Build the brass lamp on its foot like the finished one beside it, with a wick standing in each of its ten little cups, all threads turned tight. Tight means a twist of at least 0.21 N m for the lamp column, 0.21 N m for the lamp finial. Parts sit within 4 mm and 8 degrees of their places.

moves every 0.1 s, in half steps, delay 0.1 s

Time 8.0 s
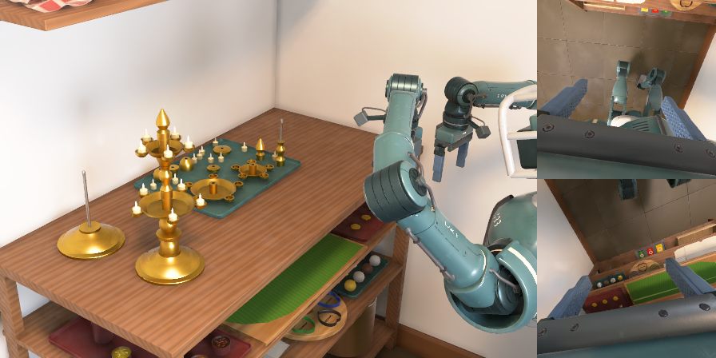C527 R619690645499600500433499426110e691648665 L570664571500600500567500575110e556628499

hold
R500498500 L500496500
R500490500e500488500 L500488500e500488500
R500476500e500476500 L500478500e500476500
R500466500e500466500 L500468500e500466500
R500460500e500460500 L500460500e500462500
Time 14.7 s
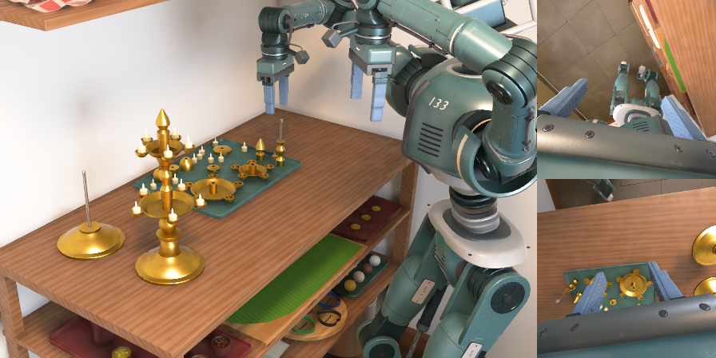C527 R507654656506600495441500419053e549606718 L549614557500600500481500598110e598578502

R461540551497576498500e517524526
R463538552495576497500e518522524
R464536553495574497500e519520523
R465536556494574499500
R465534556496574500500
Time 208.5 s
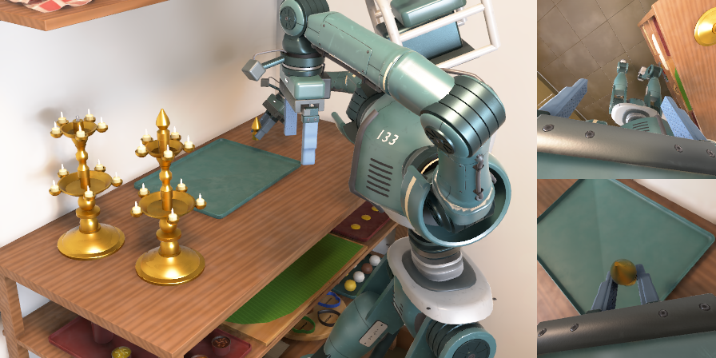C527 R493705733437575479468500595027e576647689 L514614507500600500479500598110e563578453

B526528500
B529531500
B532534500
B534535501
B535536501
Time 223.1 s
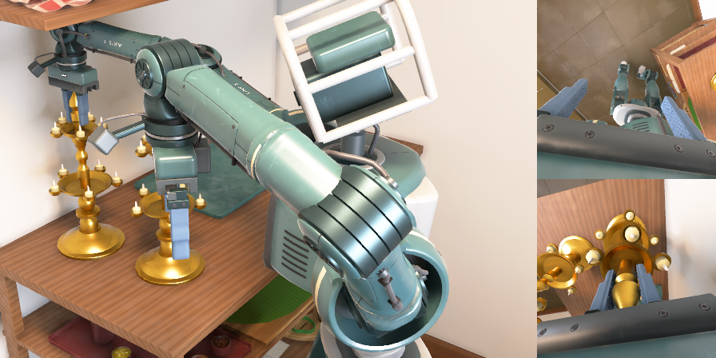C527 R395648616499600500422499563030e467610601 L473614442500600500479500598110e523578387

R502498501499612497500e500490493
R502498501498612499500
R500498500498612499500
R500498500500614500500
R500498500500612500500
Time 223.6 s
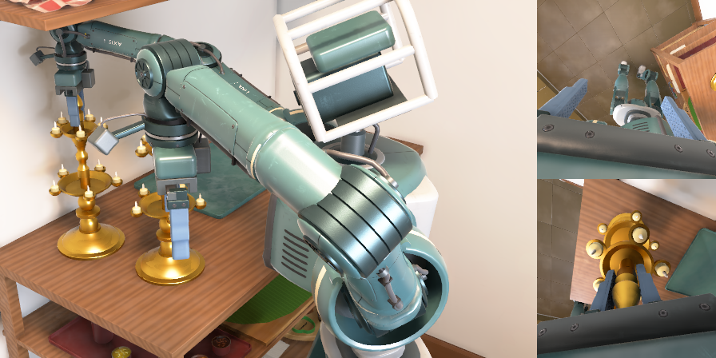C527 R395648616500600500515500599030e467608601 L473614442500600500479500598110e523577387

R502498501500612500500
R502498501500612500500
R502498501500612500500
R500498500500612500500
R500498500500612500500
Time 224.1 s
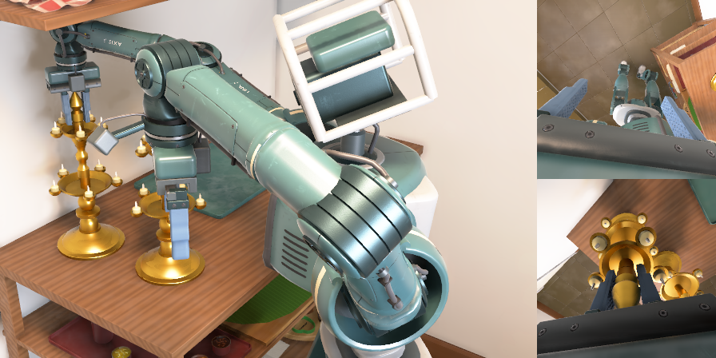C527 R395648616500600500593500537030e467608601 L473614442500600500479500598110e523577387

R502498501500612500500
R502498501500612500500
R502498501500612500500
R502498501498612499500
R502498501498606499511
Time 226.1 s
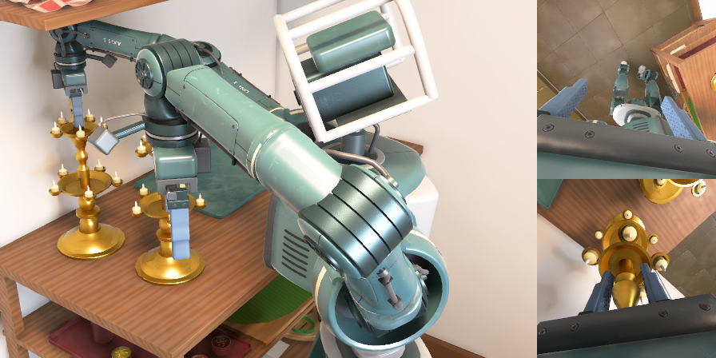C527 R395648616500600500536500407041e467608600 L473614442500600500479500598110e523577387

R500500500500494500500
R500500500500454500500
R500500500500412500500
R500500500500394500500
R500500500500390500500
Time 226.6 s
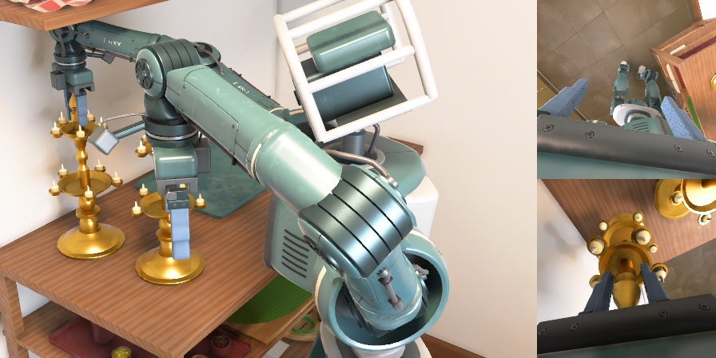C527 R395648616500600500578500438041e467609600 L473614442500600500479500598110e523577387

R500500500500388500500
R500502500500390500500
R500502500499390502500e502496501
R500500500499390502500
R500498500500390500500
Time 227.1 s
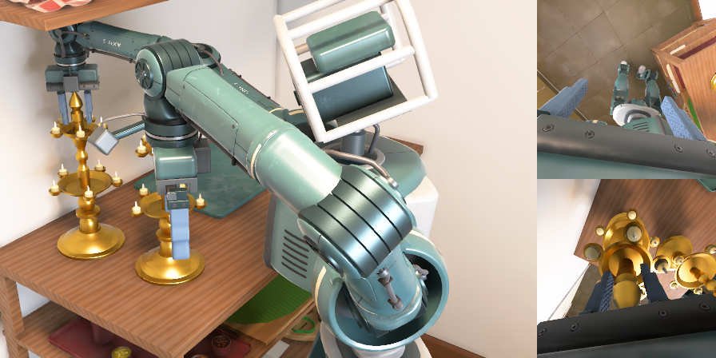C527 R395648616500600500594500535041e467609600 L473614442500600500479500598110e523578387

R500500500500388500500
R500500500499388502500
R500500500499388502500
R500500500500390500500
R500500500500390500500
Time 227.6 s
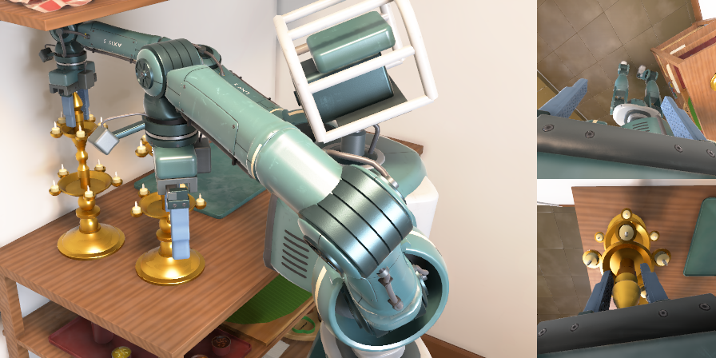C527 R395648616500600500527500596041e467610601 L473614442500600500479500598110e523578387

R500500500500390500500
R500500500499390502500
R500500500499388502500
R500500500500388500500e501496498
R500500500500390500500
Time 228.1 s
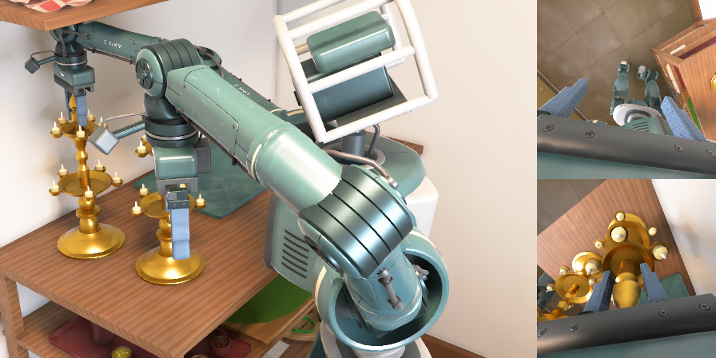C527 R395648616500600500431500573041e467611601 L473614442500600500479500598110e523578387

R498500499500390500500
R500500500500388500500
R500500500499388502500
R500500500499390502500
R500500500500390500500
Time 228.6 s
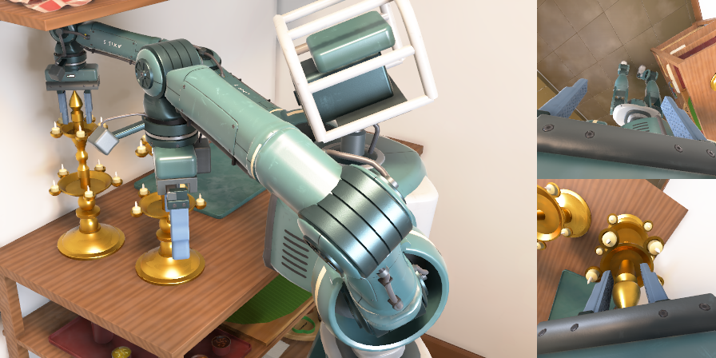C527 R395648616500600500405500469041e467611601 L473614442500600500479500598110e523578387

R500500500500388500500
R500500500500396500478
R500500500500432500500
R500500500500470500500
hold
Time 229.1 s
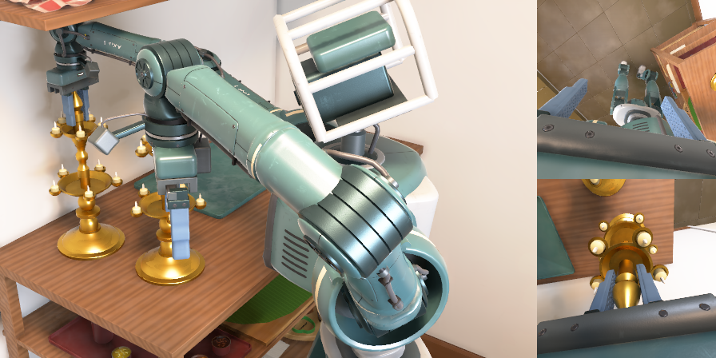C527 R395648616500600500450500413030e466612601 L473614442500600500479500598110e523578387

R500500500500498500500
hold
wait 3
R500500500500546500500e498492499
R500500500500594500500
R500500500500610500500
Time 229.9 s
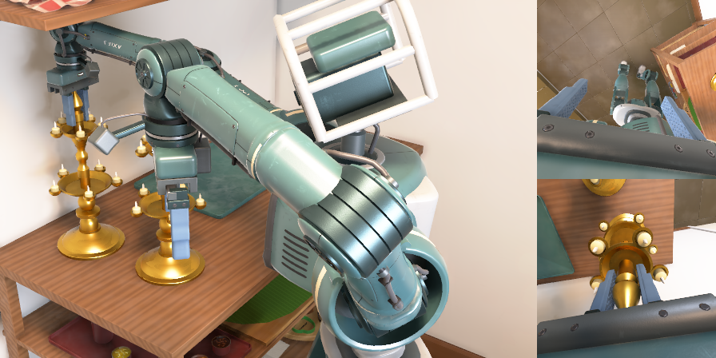C527 R395648616500600500433500426030e467611601 L473614442500600500479500598110e523577387

R500500500501612498500
R500500500501612498500
R500500500501612498500
R500500500501612498500
R500500500498612499500e499494497
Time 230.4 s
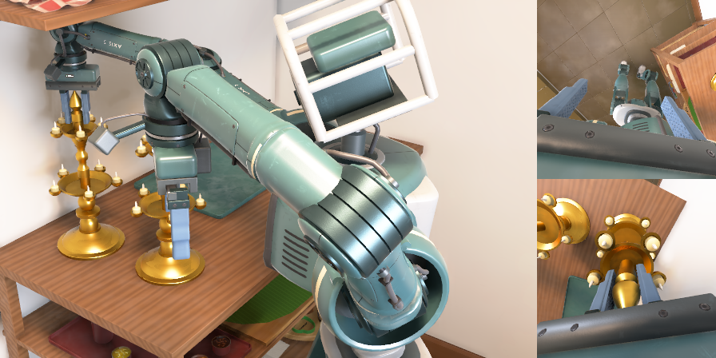C527 R395648616499600500402499521030e467611601 L473614442500600500479500598110e523577387

R500500500498612499500
R500500500501612498500
R500500500499612497500
R500500500499612497500
R500500500500612500500
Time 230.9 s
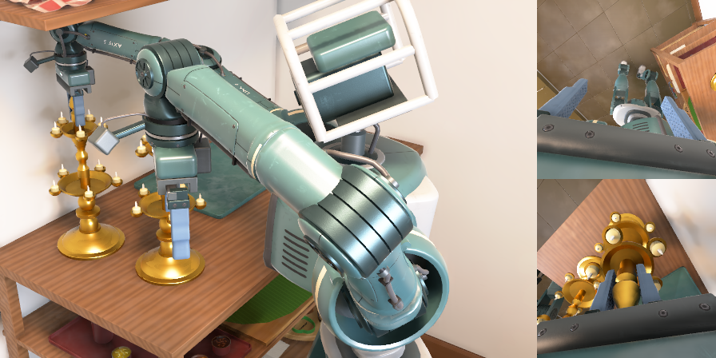C527 R395648616500600500469499595030e467610601 L473614442500600500479500598110e523578387

R500500500500612500500
R500500500500612500500e499492497
R500500500500612500500
R500500500500612500500
R500500500500612500500
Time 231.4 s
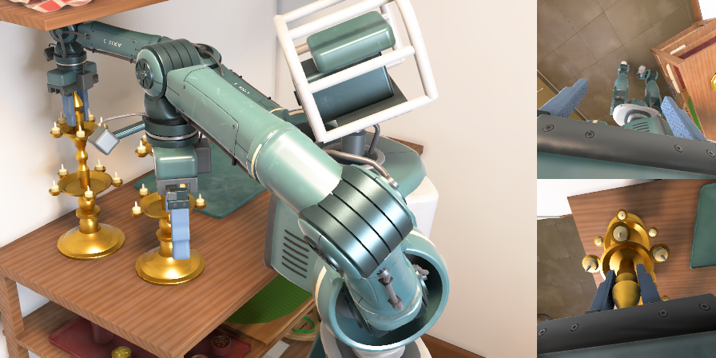C527 R395648616500600500566500575030e467609601 L473614442500600500479500598110e523578387

R500500500500612500500
R500500500500612500500
R500500500500612500500
R500500500500612500500
R500500500498612499500e499492495
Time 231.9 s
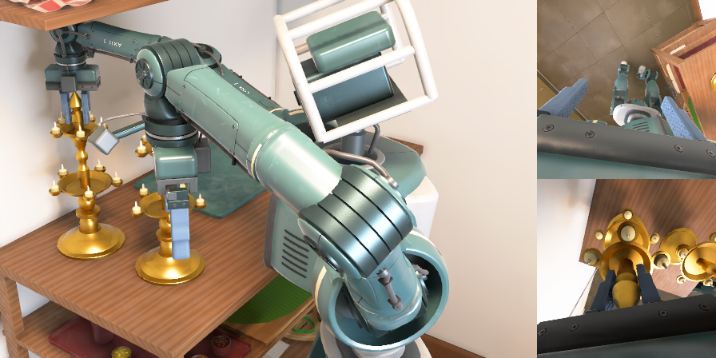C527 R395648616500600500598500480030e467609601 L473614442500600500479500598110e523578387

R500500500498612499500
R500500500501612498500
R500500500501604498511
R500500500499570497500
R500500500498532499500
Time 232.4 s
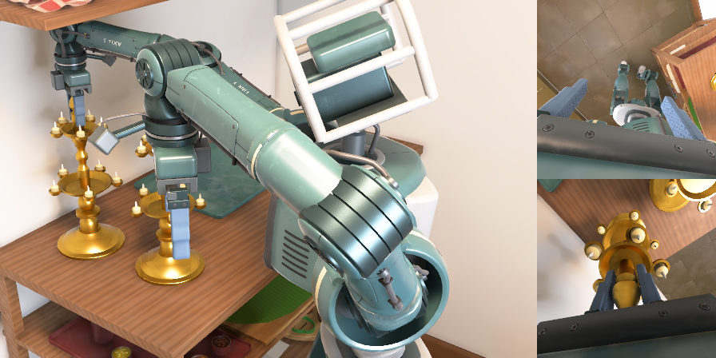C527 R395648616500600500538500408039e467608600 L473614442500600500479500598110e523578387

hold
hold
R501500498500456500500
R500500500500414500500
R500500500500398500500
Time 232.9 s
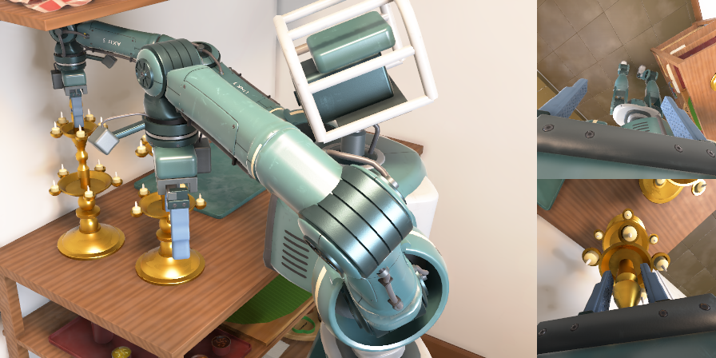C527 R395648616500600500551500414041e467609600 L473614442500600500479500598110e523578387

R500500500500396500500
R500500500500394500500
R500500500499394502500
R500502500499396502500
R500502500500396500500e500498500
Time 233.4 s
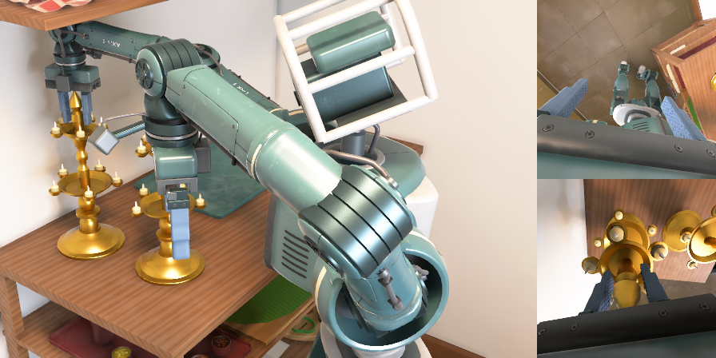C527 R395648616500600500600500494041e467610601 L473614442500600500479500598110e523578387

R500500500500396500500
R500498500499396502500
R502500501499396502500
R499500502500396500500
R498500499500396500500
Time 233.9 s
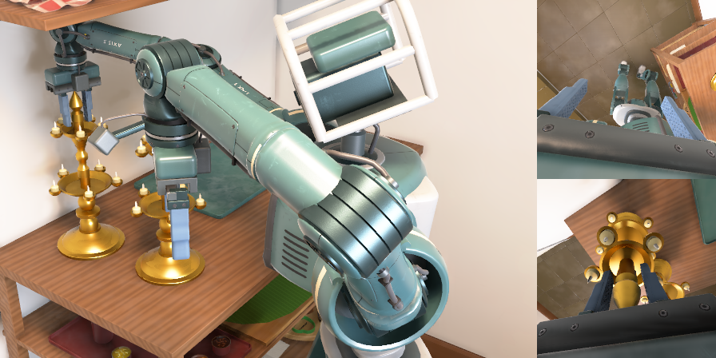C527 R395648616500600500562500579041e467610601 L473614442500600500479500598110e523578387

R499500497500394500500
R502500501500396500500
R501500503499396502500
R500500500499396502500e502496501
R498500499500394500500
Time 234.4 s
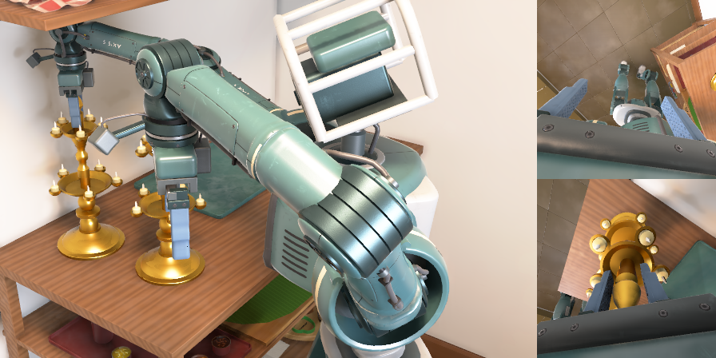C527 R395648616500600500469500595041e467610601 L473614442500600500479500598110e523578387

R498500499500396500500
R500500500500396500500
R502500501499396502500
R500500500499396502500
R500500500500396500500
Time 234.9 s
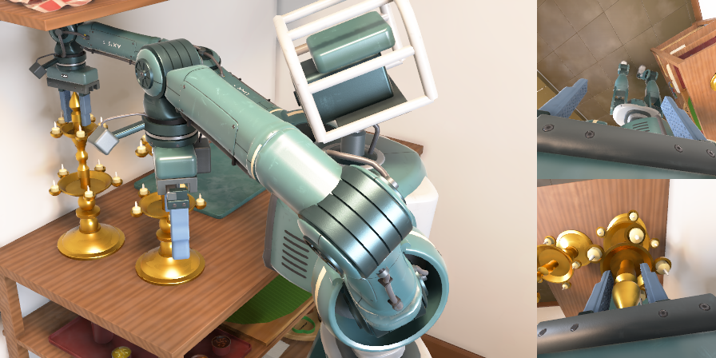C527 R395648616500600500404500528041e467611601 L473614442500600500479500598110e523578387

R500500500500396500500
R500500500500396500500
R500500500500394500500e498498499
R500500500500394500500
R500500500500402500478
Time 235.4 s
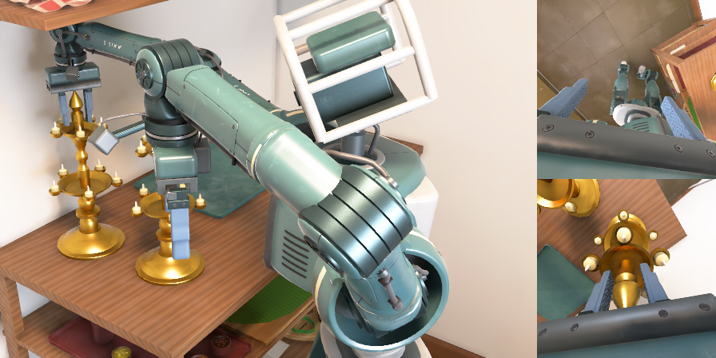C527 R395648616500600500417500444041e466611601 L473614442500600500479500598110e523578387

R500500500500436500500
R500500500500472500500
R500500500500492500500
hold
hold
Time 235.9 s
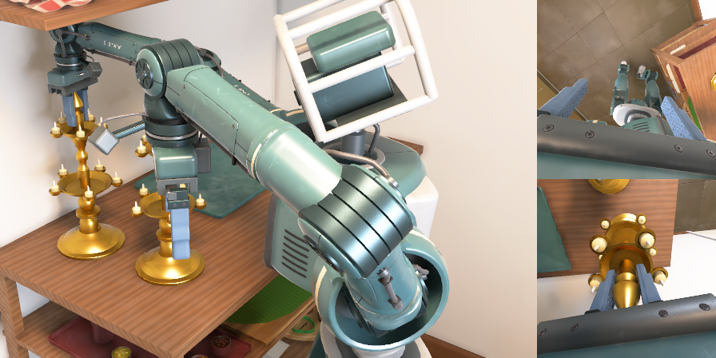C527 R395648616500600500455500411030e466612601 L473614442500600500479500598110e523578387

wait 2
R500500500500546500500
R500500500500592500500
R500500500500610500500
R500500500500612500500e501492498
R500500500500612500500
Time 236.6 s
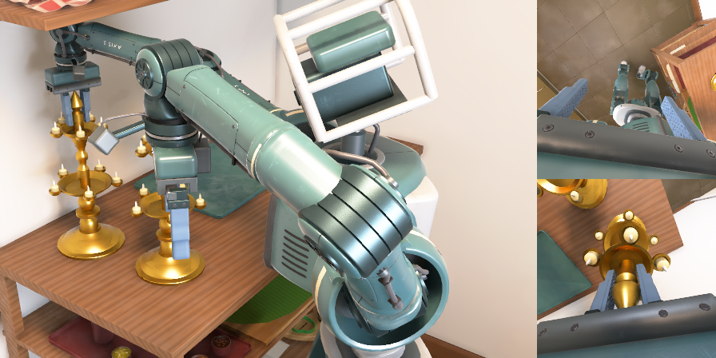C527 R395648616500600500415500447030e466612601 L473614442500600500479500598110e523578387

R500500500501612498500
R500500500501612498500
R500500500501612498500
R500500500501612498500
R500500500498612499500
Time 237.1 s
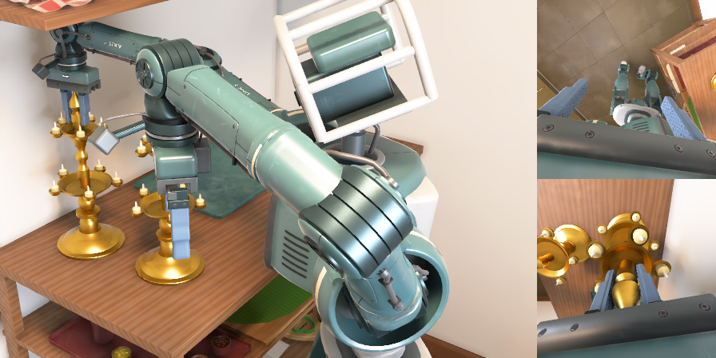C527 R395648616500600500417499556030e467611601 L473614442500600500479500598110e523578387

R500500500498612499500
R500500500498612499500e499492497
R500500500499612497500
R500500500499612497500
R500500500500612500500
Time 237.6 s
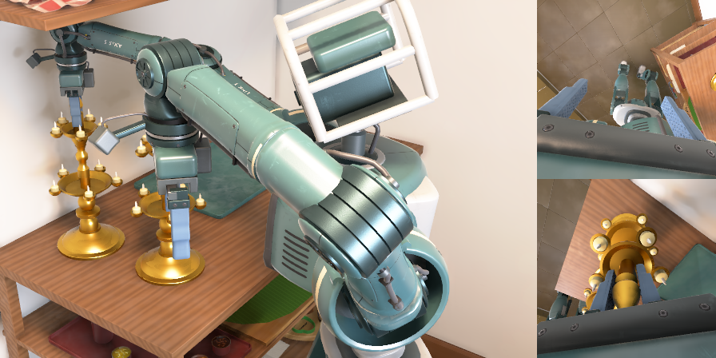C527 R395649616500600500506500600030e467610601 L474614442500600500479500598110e523578387

R500500500500612500500
R500500500500612500500
R500500500500612500500
R500500500500612500500
R500500500500612500500
